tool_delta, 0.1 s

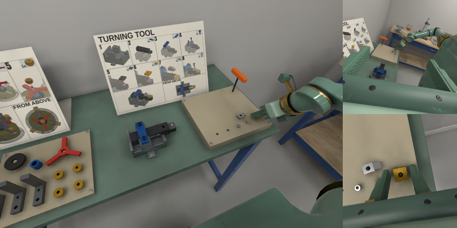R 333 459 391, -19 87 46, 93 0 37, 38. L -334 128 153, 91 7 41, 41 -12 -90, 110. Base. Head -21 50. Camera 483, 0 76 64, 100 0 0

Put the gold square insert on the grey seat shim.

R500500500500500500462 L500500500 B500500500
